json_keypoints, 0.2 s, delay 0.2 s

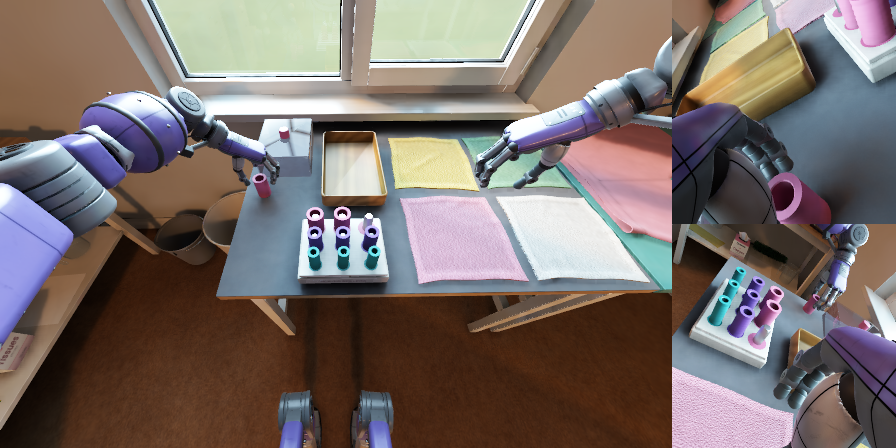R 486 -311 199, 0 0 -100, 20 98 0, 46, tips 15 17 125, 23 77 126, 6 77 125, -10 40 66. L 639 211 54, -1 0 -100, -19 98 0, 54, tips 15 -13 125, 24 -81 125, 6 -81 125, -10 -41 66. Base. Head 0 55. Camera 182 0 494, 57 0 -82, 0 -100 0
{"right": {"points": [485.8, -310.9, 318.7, 479.4, -343.0, 198.7, 492.7, -278.9, 198.7], "thumb": [14.8, 16.5, 124.7], "index": [23.3, 77.2, 125.9], "middle": [6.5, 77.0, 125.2], "ring": [-9.8, 40.2, 65.6]}, "left": {"points": [639.5, 211.2, 173.8, 632.0, 247.0, 53.7, 645.8, 174.5, 53.9], "thumb": [14.7, -12.5, 124.6], "index": [23.9, -81.2, 125.2], "middle": [6.4, -81.3, 125.3], "ring": [-9.8, -40.5, 65.8]}, "base": [0.0, 0.0, 0.000], "head": [-0.002, 0.961]}

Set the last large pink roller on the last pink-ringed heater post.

{"right": {"points": [485.8, -310.9, 318.7, 479.4, -342.9, 198.7, 492.6, -279.1, 198.7], "thumb": [14.8, 16.4, 124.7], "middle": [6.4, 76.3, 125.1], "ring": [-9.9, 40.6, 65.1]}, "left": {"points": [639.3, 210.8, 169.9, 632.6, 243.4, 49.9, 645.2, 177.7, 50.0], "thumb": [14.8, -17.5, 124.6], "index": [23.9, -76.2, 125.2], "middle": [6.4, -76.3, 125.3], "ring": [-9.8, -40.0, 65.2]}, "base": [-0.1, 0.2, 0.000], "head": [-0.005, 0.960]}
